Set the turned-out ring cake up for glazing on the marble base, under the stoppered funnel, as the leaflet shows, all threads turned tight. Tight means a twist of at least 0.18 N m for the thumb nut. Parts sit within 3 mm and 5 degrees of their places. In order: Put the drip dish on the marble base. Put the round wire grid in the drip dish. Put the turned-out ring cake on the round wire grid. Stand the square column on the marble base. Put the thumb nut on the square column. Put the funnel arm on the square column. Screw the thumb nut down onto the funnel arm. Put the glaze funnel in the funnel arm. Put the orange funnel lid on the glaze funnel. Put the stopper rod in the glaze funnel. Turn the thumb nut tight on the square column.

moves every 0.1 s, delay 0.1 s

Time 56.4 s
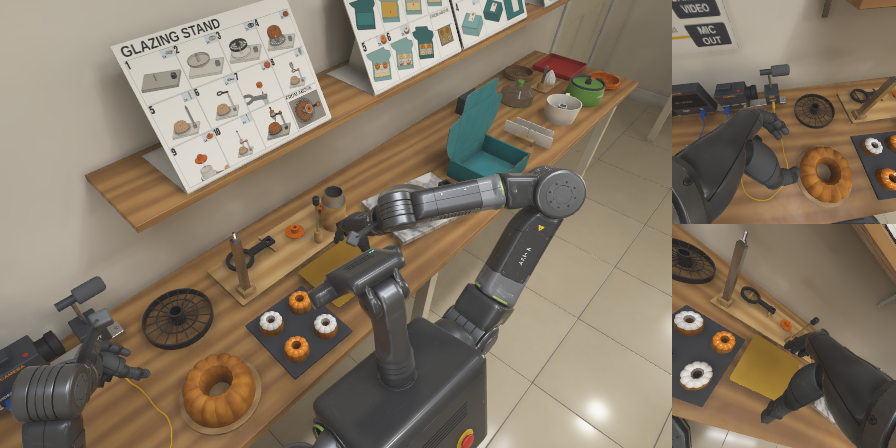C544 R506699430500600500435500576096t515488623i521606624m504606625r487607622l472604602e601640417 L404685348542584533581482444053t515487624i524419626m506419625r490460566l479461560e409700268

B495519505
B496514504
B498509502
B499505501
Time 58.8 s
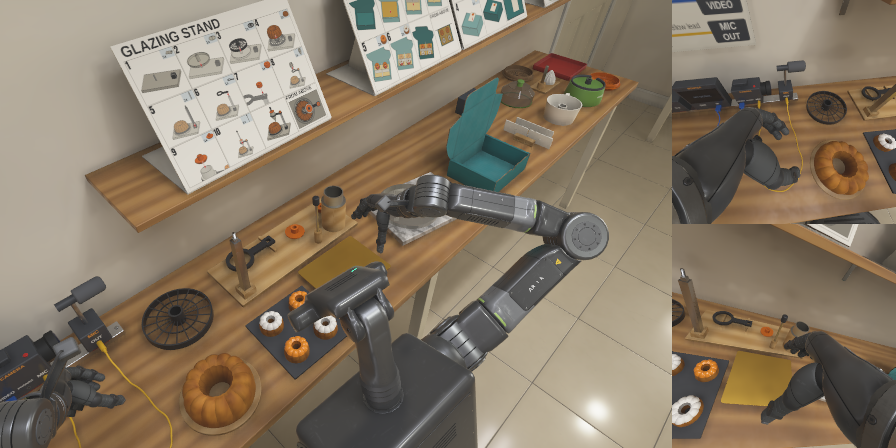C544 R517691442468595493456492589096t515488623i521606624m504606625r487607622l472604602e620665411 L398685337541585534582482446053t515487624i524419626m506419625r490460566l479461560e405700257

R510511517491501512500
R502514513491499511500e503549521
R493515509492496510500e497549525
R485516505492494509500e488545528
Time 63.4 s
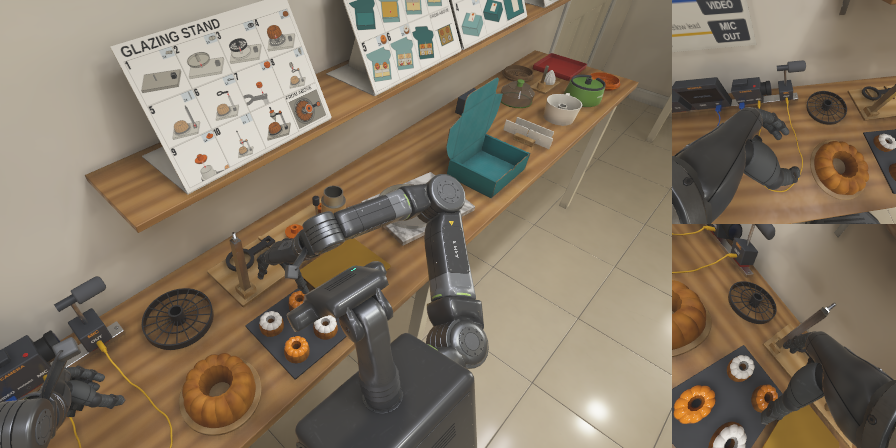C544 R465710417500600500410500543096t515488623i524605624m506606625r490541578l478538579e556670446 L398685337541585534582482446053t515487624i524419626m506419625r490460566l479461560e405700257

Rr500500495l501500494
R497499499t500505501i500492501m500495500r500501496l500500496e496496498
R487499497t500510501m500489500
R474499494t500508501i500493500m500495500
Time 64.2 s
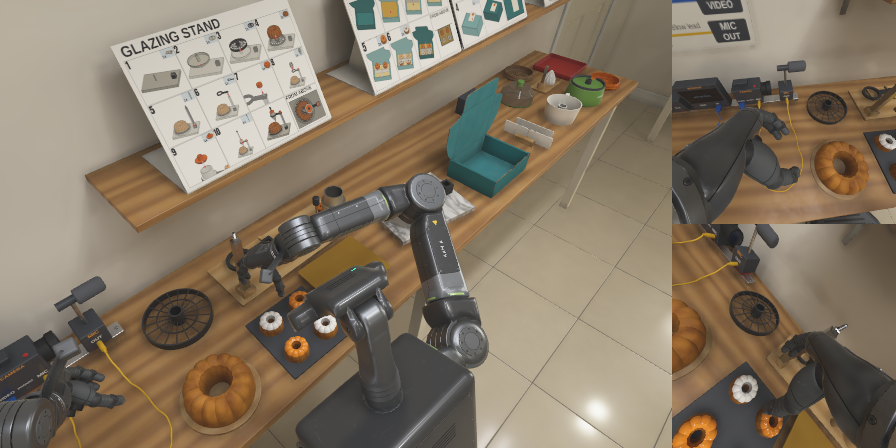C544 R451710414501600500410501544083t515498624i524595625m506597625r490541566l478539559e542667443 L398685337541585534582482446053t515487624i524419626m506419625r490460566l479461560e405700257

R446508494500503501500i500501500
R447511499
R447513503500502501500
R448515505501502501500
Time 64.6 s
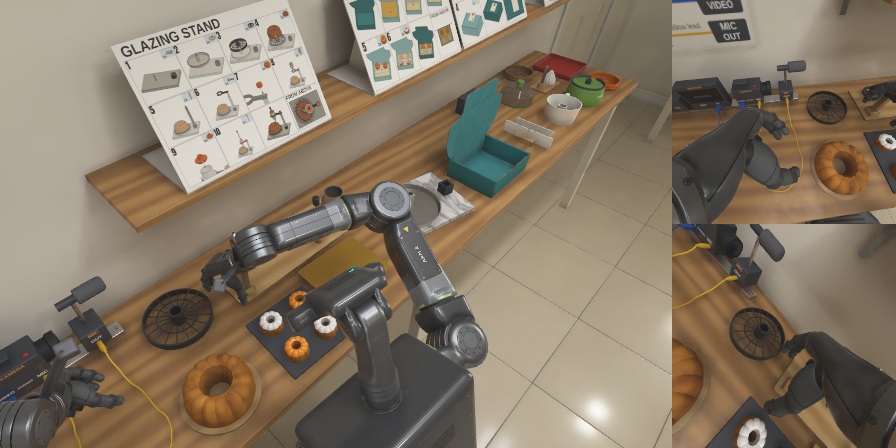C544 R429713411501600499412501547082t515498624i524595625m506596625r490541566l478539559e522668436 L398685337541585534582482446053t515487624i524419626m506419625r490460566l479461560e405700257

R448516507e457516476
R449516507501501501500e458516472
R453515508500501501500e462524474
R461512507e465528476
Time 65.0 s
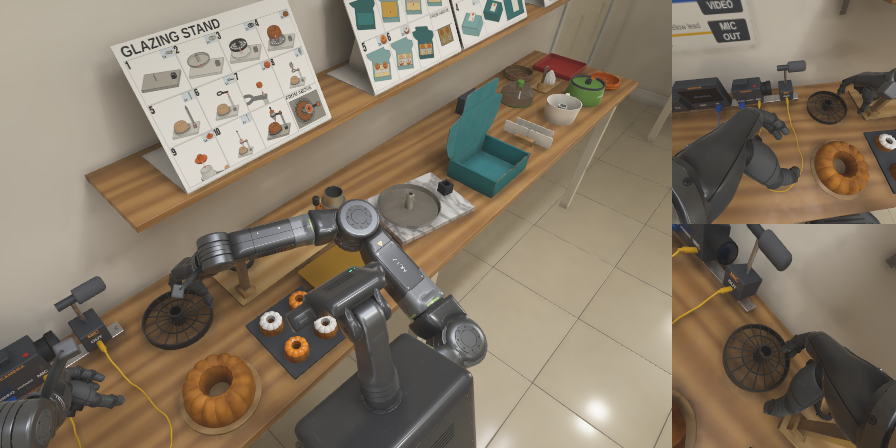C544 R409719413501600500412501548083t515498624i524596625m506596625r490541566l478539559e506674426 L398685337541585534582482446053t515487624i524419626m506419625r490460566l479461560e404700257

R471510507
R481507505
R491502503
hold
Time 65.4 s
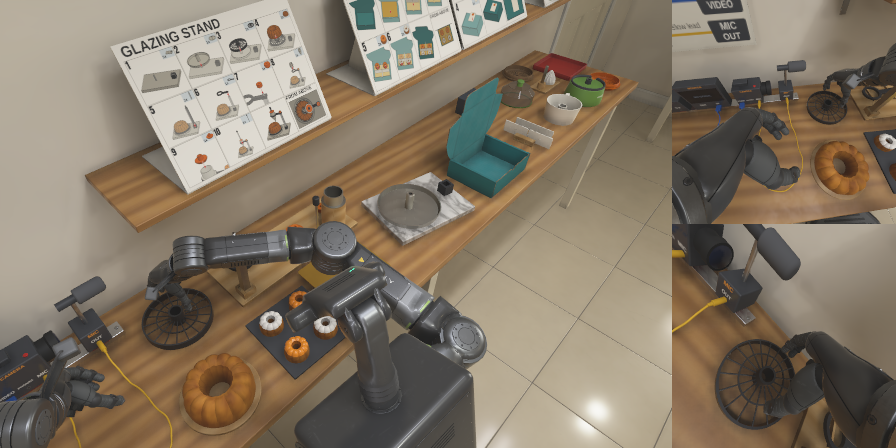C544 R396724415501600499413501549083t515498624i524596625m506596625r490541566l478539559e495682418 L398685337541585534582482446053t515487624i524419626m506419625r490460566l479461560e405700257

hold
R502499500
Rt500503500i500497500m500498500
R501505500500501501500t500505500i500495500m500495500
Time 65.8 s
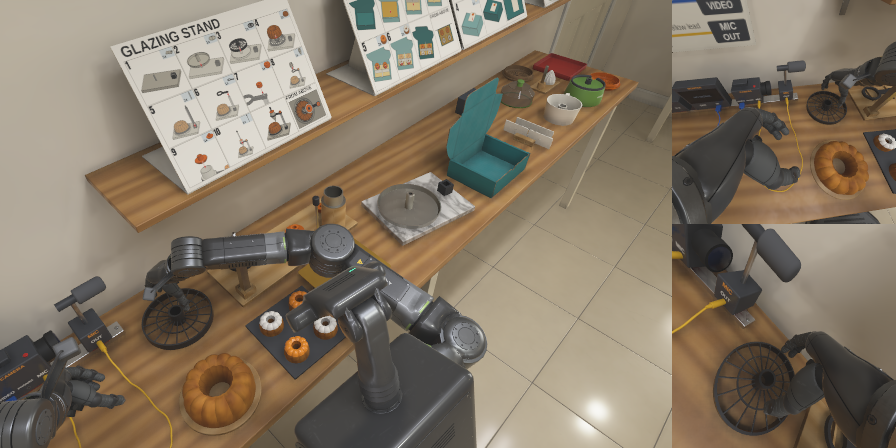C544 R395724415500600500413500549083t515498624i524596625m506596625r490541566l478539559e495683418 L398685337541585534582482446053t515487624i524419626m506419625r490460566l479461560e405700257

R501511500t500505500i500495500
R501516500t500505500i500495500m500495500
R501516500t500505500i500494500m500495500
R501517500t500505500i500495500m500495500
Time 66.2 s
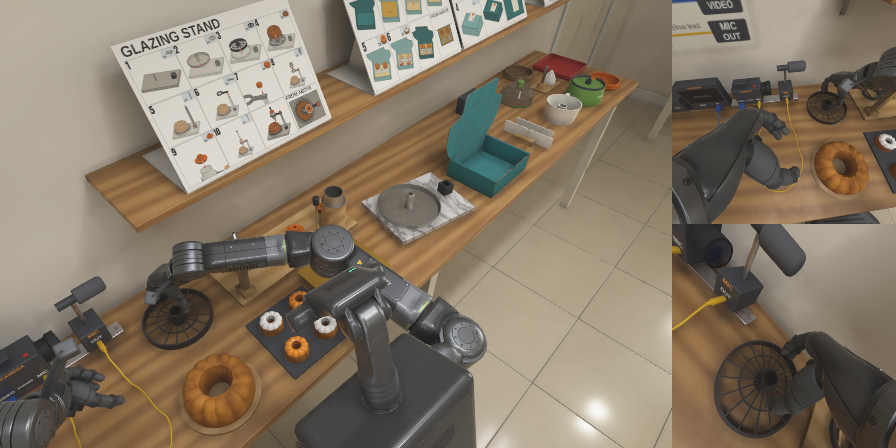C544 R394728415500600500413500550071t515504624i524590625m506591625r490541566l478539559e495685418 L398685337541585534582482446053t515487624i524419626m506419625r490460566l479461560e405700257

R502516500t500505500i500495500m500495500e498515503
R502517500t500504500i500495500m500495500e499517503
R502515500t500504500i500495500m500495500
R501510500t500504500i500495500m500495500
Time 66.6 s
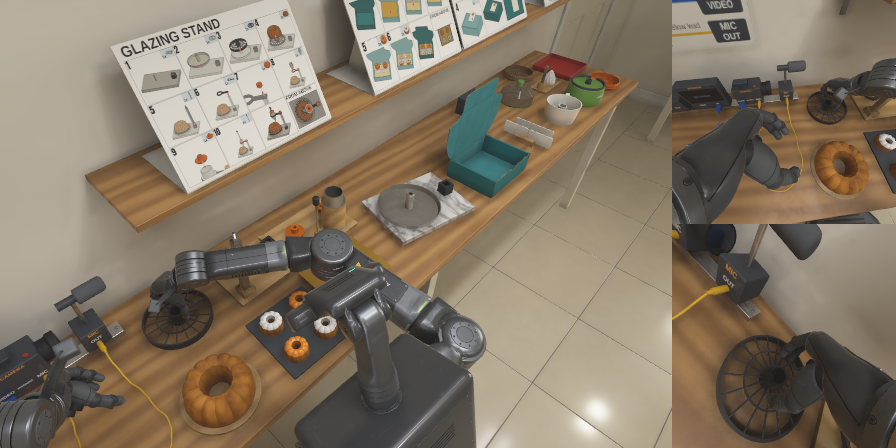C544 R394735415500600500413500550059t515510624i524583625m506584625r490541566l478539559e494690420 L398685337541585534582482446053t515487624i524419626m506419625r490460566l479461560e405700257

Rt500504500i500495500m500495500
Rt500504500i500495500m500495500
Rt500504500i500495500m500495500
Rt500504500i500495500m500495500
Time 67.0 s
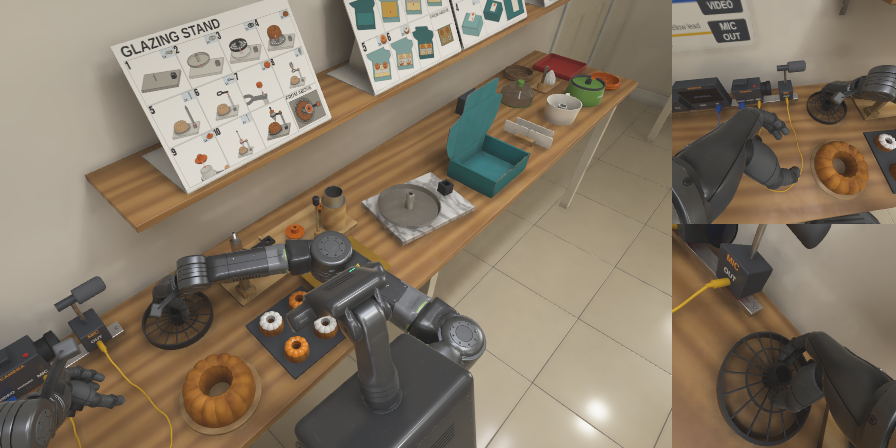C544 R394738415500600500413500550048t515514624i524576625m506578625r490541566l478539559e494692420 L398685337541585534582482446053t515487624i524419626m506419625r490460566l479461560e405700257

Rt500504500i500495500m500495500
Rt500504500i500495500m500495500
Rt500504500i500495500m500495500
Rt500504500i500495500m500495500
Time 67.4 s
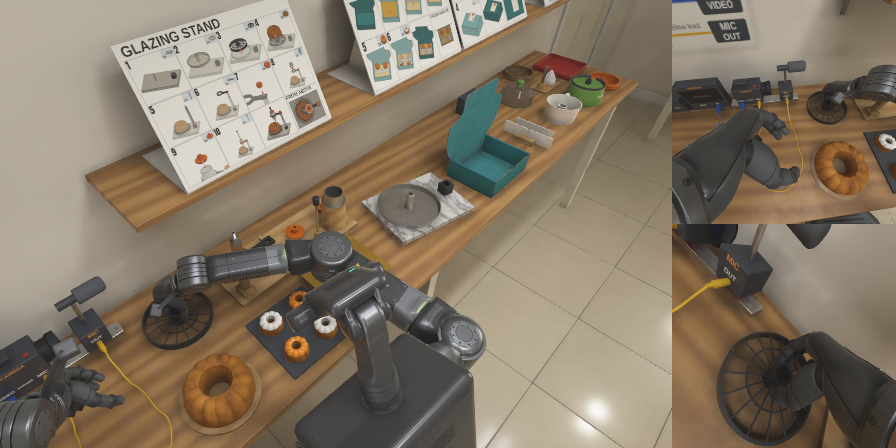C544 R394738415500600500413500550037t515519624i524570625m506571625r490541566l478539559e494692420 L398685337541585534582482446053t515487624i524419626m506419625r490460566l479461560e405700257

Rt500505500i499500500m500495500
Rt500503499i500498499m500499499
Rt500510498i499495499m500496498r500500498l501500499
Rt501517496i499491498m500493497r500500497l501500497
Ri499492498
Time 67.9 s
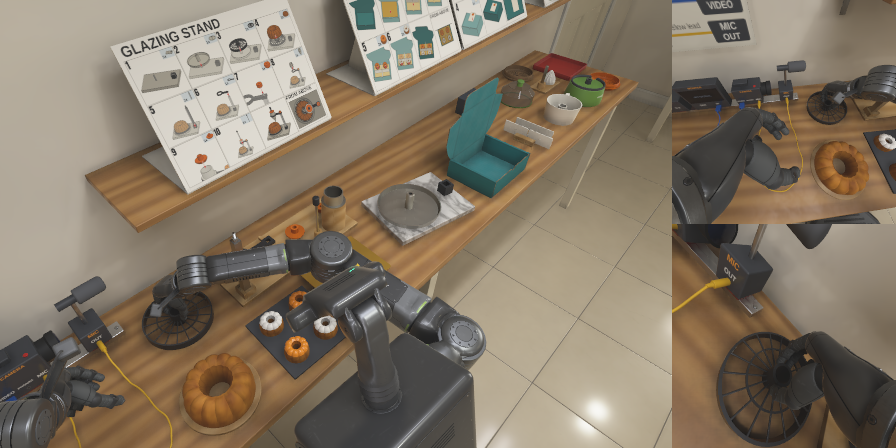C544 R394738415500600500413500550031t515522624i524568625m506568625r490541565l479539559e494692420 L398685337541585534582482446053t515487624i524419626m506419625r490460566l479461560e405700257

Ri499491498m500492498r500500497l501500497
Rt501517496m500492497r500500497
Rl500500498
Rm500492497r499500497l500500498
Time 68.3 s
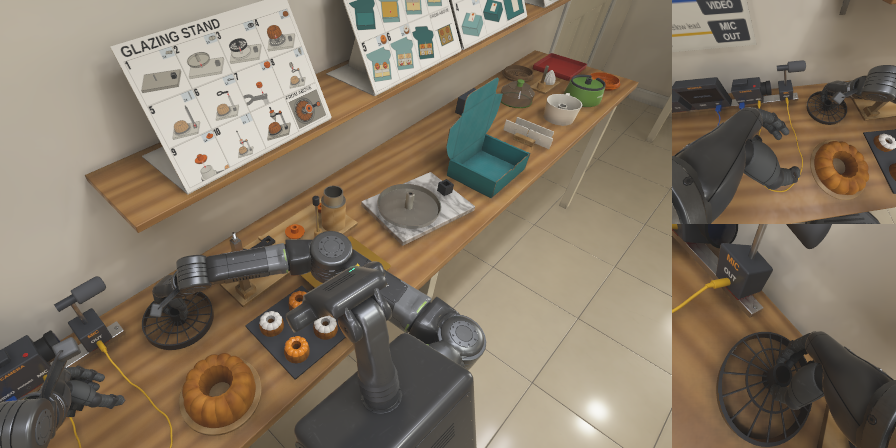C544 R394738415500600500413500550030t515522624i524567625m506568625r491540561l479539555e494692420 L398685337541585534582482446053t515487624i524419626m506419625r490460566l479461560e405700257

Rt501518496l500500498
R502498500r500501497l500501498
Rr500501498l500501498
hold
Rr500501499l500501499
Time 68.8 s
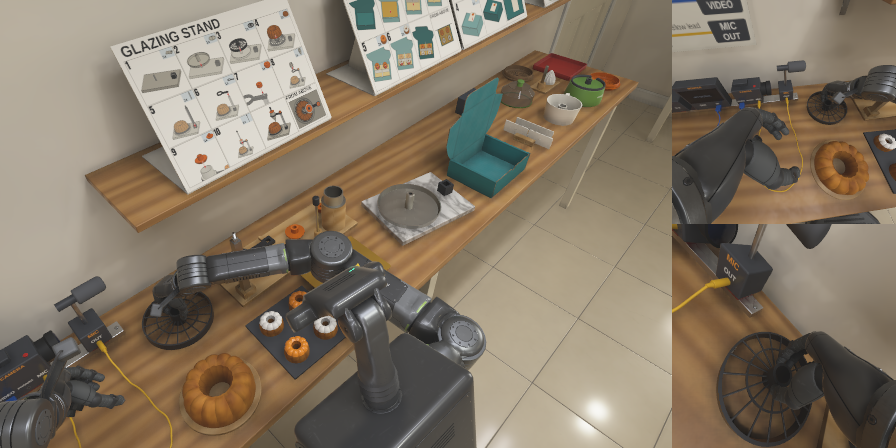C544 R394738415500600500413500550030t515522624i524567625m506568625r490541558l479540552e494692420 L398685337541585534582482446053t515487624i524419626m506419625r490460566l479461560e405700257

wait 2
R503487499t502518496r499501499l500501499 L506504503500505503500t500505500i500495500m500496500
R505475498501501500500 L510510506500510505500t500507500i500493500m500493500
R516465492 L513516509500516509500
R528463485500501500500t502519495i499490497m500491497r500501500 L515519509500520511500
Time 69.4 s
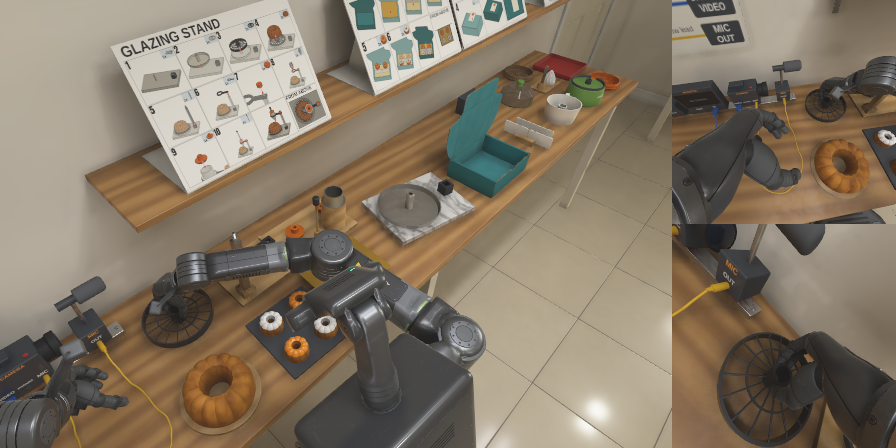C544 R395734415500600500413500550030t515522624i524567625m506568625r490542556l478542551e495690420 L399687338541586531579484441061t515491624i524415626m506415625r490460566l479461560e405701256

R539463481e523474517 L516520510501523512500
R546464480500501500500e528472518 L516519510502524512500
R550466481500502500500e531474518 L514517509504524512500
R552468483e531476516 L514517508505525512500
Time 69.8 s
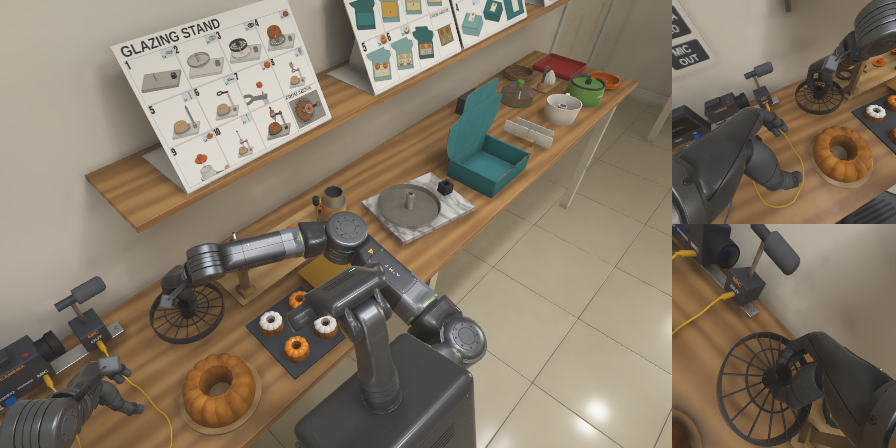C544 R408720409499600501414499551030t515523624i525567625m506568625r490543556l478542551e503680427 L404695342535591521560496420067t515494624i524412626m506412625r490460566l479461560e407702253

R554469487499502500500 L513516508506524511500
R555471490499502499500 L513516508507524511500
R557472495500502499500 L512516508507524510500
R558474499500502499500 L513516507508524510500
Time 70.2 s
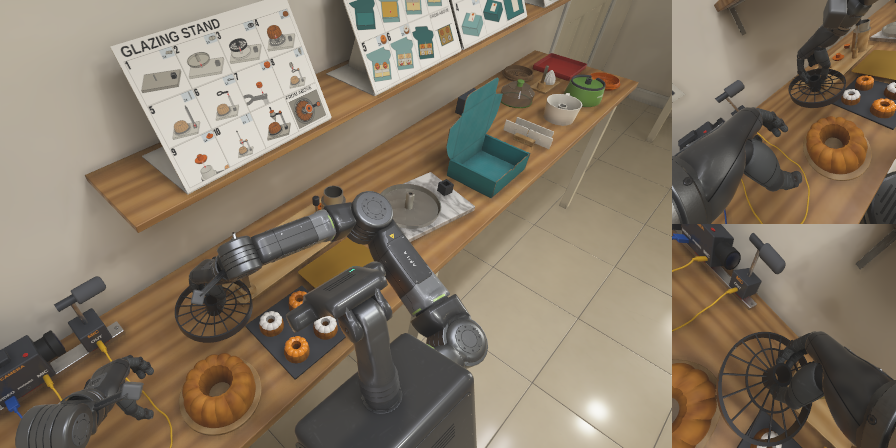C544 R428709404498600500415498553030t515523624i525567625m506568625r490543556l478542550e516671434 L409702345527595518531509405067t515494624i524412626m506412625r490460566l479461560e410702249

R559478504500503499500 L512516507509524509500
R559481508499503499500e546491515 L512516506510524508500
R560484514499503499500e550495515 L512517507511525507500
R559487518e553499514 L513518507511524507500
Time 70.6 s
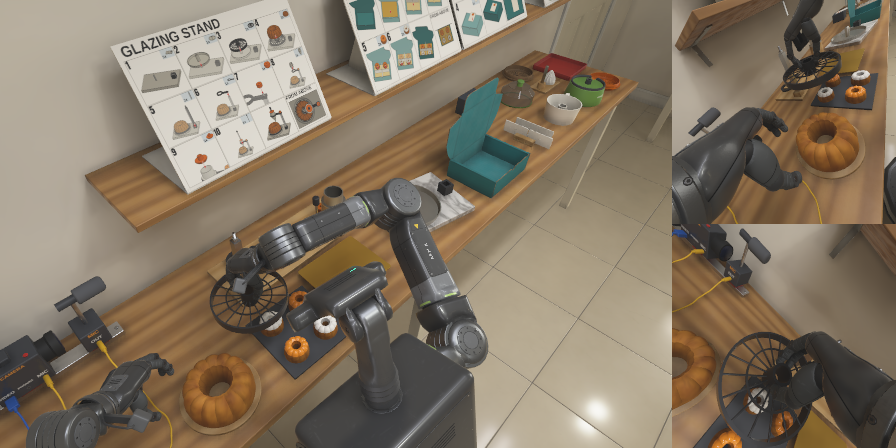C544 R450701405499600501417498556030t515523624i525567625m506568625r490543556l478542550e532667440 L413709348521596521497522402067t515494624i524412626m506412625r490460566l479461560e412701246

R558491523500503499500 L513519507512524506500
R556494527 L513519507512524505500
R554497531500503500500 L513520508511523503500
R553500534 L513520508510521502500
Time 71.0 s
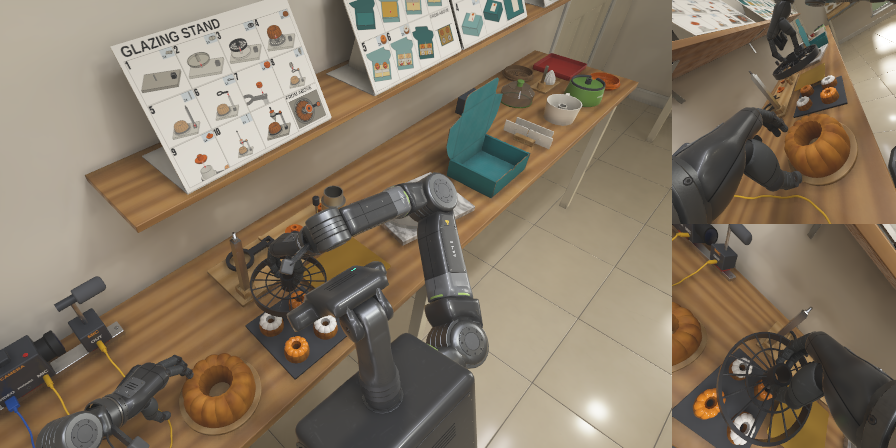C544 R472697413499600501419499559030t515523624i525567625m506567625r490543556l478542550e554668445 L418717351522593528464535413067t515494624i524412626m506412625r490460566l479461560e412702245

R551502537500503499500 L511517507509517501500
R550503538500503499500e557524498 L509513505507513501500
R547503539500503499500e556524494 L506507503
R546504541500502500500e554526490
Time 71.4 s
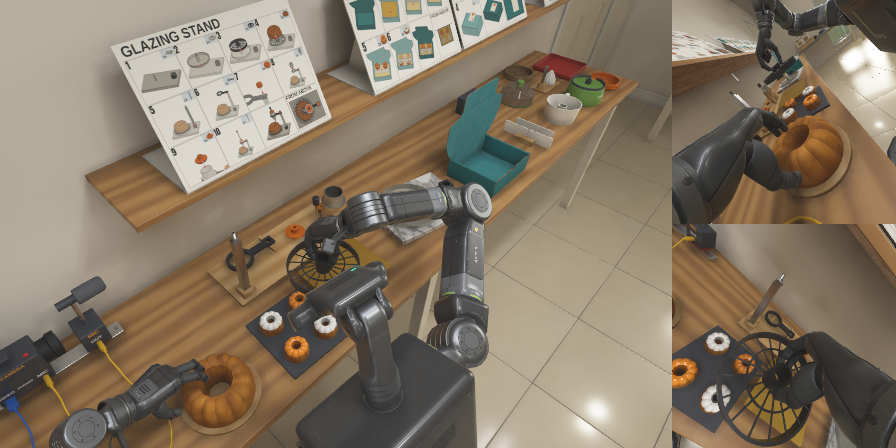C544 R491698427499600500421499562030t515523624i525567625m506568625r490543556l478542550e576678447 L422724354527590534445543429067t515494624i524412626m506412625r490460566l479461560e410705249

R544505542500502500500e548527488 L502499500
R543506543500503500500e543526486
R542507545e539524484
R540507546500502499500e534521483
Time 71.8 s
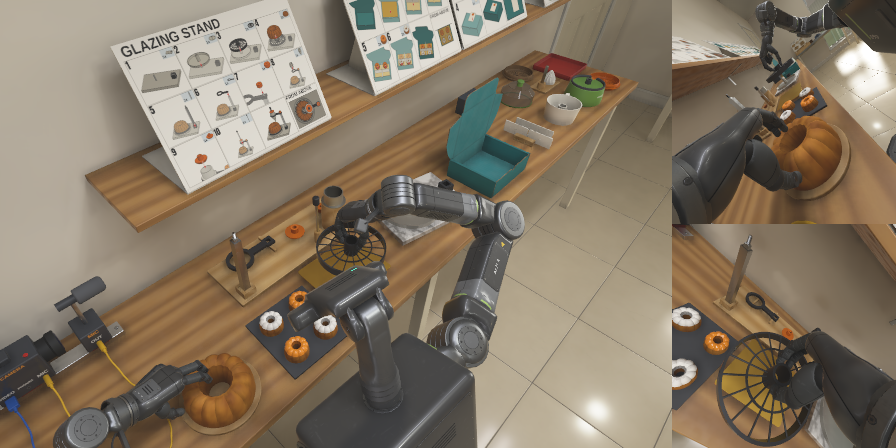C544 R508700444499600500423499564030t515523624i525567625m506568625r490543556l478542550e596688443 L423725354528590534443544431067t515494624i524412626m506412625r490460566l479461560e409706249

R539507547500502500500e529518484
R537507547500503500500e524516485
R536507548
R535508547501502499500
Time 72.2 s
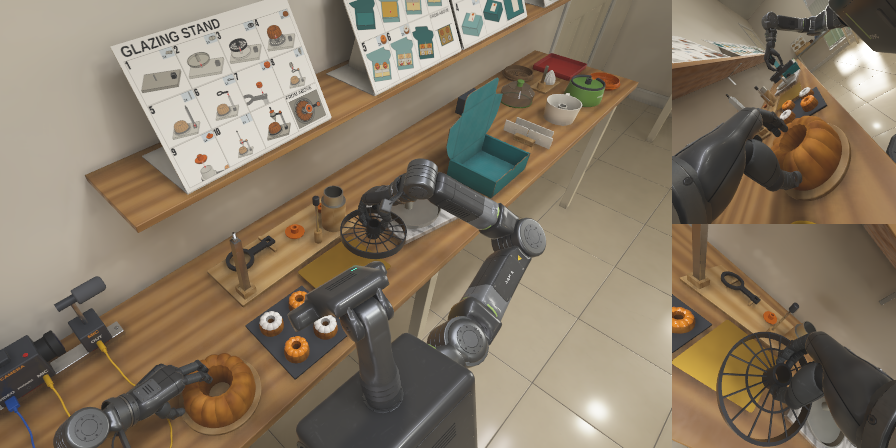C544 R523703463499600500425499566030t515523624i525567625m506568625r490543556l478542550e608696437 L422725355528590534443544430067t515494624i524412626m506412625r490460566l479461560e409706250

R534509549501502500500t503519495i498490497
R533509550501502500500
R532509551
R532509550500502500500
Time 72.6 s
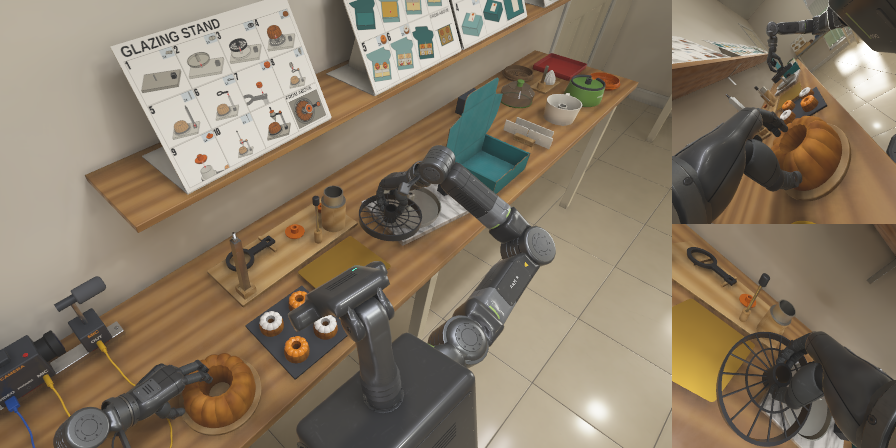C544 R536707482499600500427499568030t516523624i524567625m506567625r490543556l478542550e613699434 L423725355528590534443544430067t515494624i524412626m506412625r490460566l479461560e409706250

R531509551
R529509551501502500500
R526509549
R523508545
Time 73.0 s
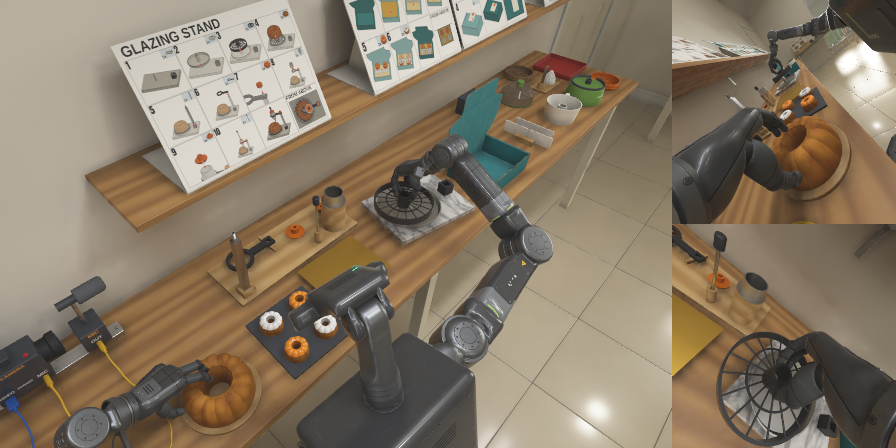C544 R547712502499600499428500570030t516523624i524567625m506567625r490543556l478542550e611699435 L423725355528590534443544430067t515494624i524412626m506412625r490460566l479461560e409705250

R518506536e487493511
R513504526501501500500
R506500513
hold
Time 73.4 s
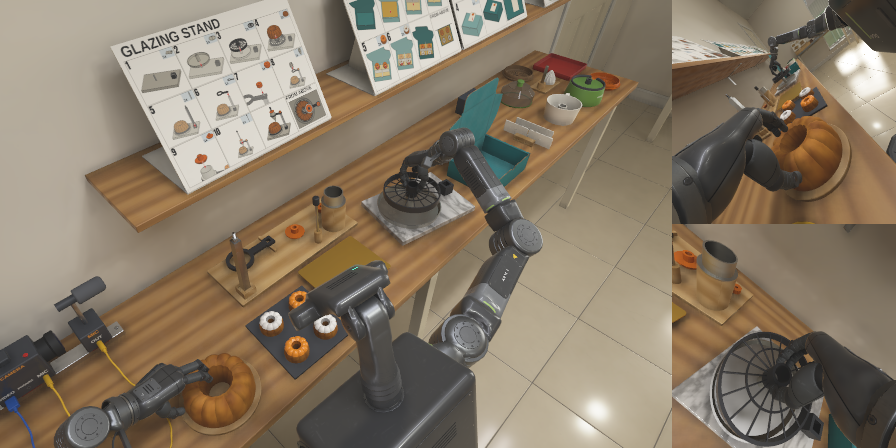C544 R555715518499600500429499570030t516523624i524567625m506567625r490543556l478542550e606697439 L423724355527590534443544430067t515494624i524412626m506412625r490460566l479461560e409705249

hold
hold
hold
hold
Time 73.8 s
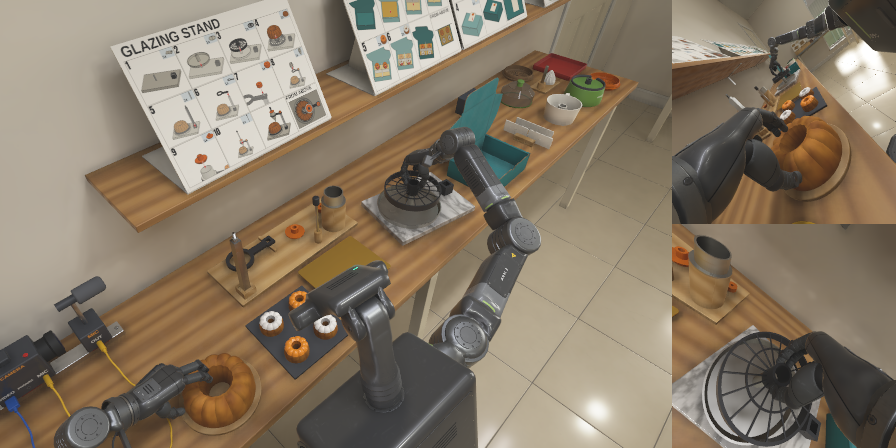C544 R555715519499600500429499570030t516523624i524567625m506567625r490543556l478542550e605697439 L423725355528590534443544430067t515494624i524412626m506412625r490460566l479461560e409705249

hold
R499497498 L499500498
hold
Rt501519495m500492497
hold
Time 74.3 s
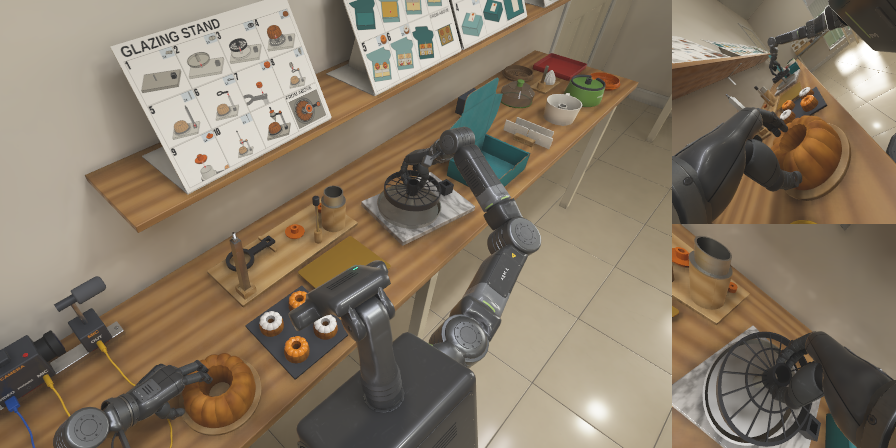C544 R555715519499600500429499571030t516523624i524567625m506567625r490543556l478542550e605697439 L422725354528590534443544430067t515494624i524412626m506412625r490460566l479461560e409705249

hold
R499500499
R499502499499500500500
R498504500
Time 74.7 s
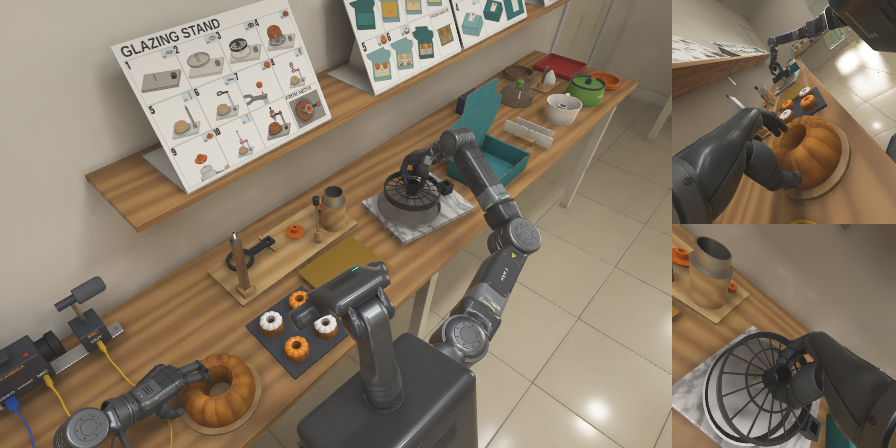C544 R555716519499600500429499571030t516523624i524567625m506567625r490543556l478542550e605697439 L422725354528590534443544430067t515494624i524412626m506412625r490460566l479461560e409705249

R499504500
R499504500
R500504500500500500500
R499504499
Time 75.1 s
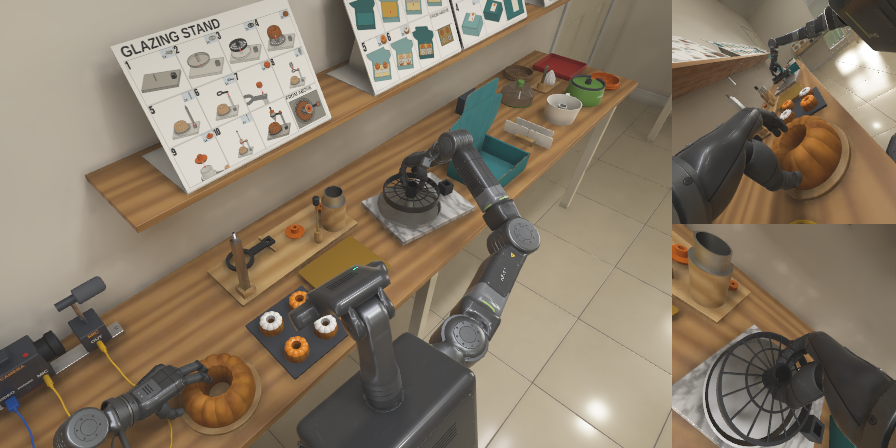C544 R555718519499600499429500571030t516523624i524567625m506567625r490543556l478542550e605698439 L422725354528590534443544430067t515494624i524412626m506412625r490460566l479461560e409705249

R500504499
R500504499
R500505499
R500505499
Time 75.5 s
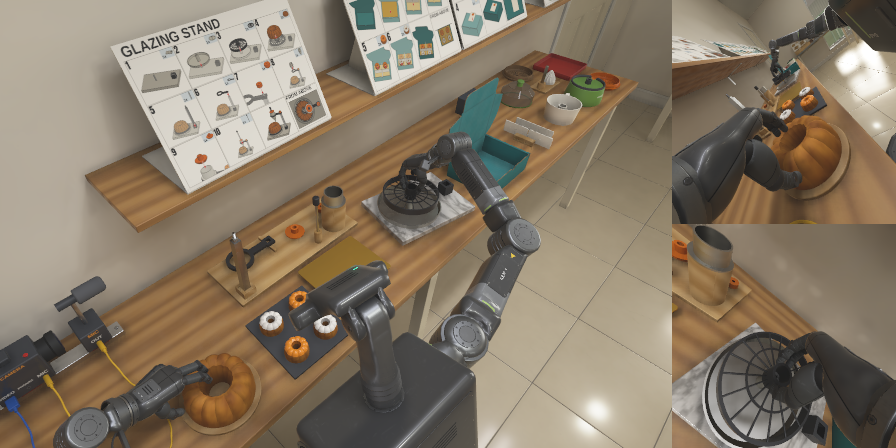C544 R554720519499600499429500571030t516523624i524567625m506567625r490543556l478542550e605698439 L422725354528590534443544430067t515494624i524412626m506412625r490460566l479461560e409705249

R500504499
R500504499
R500504498
R500505499
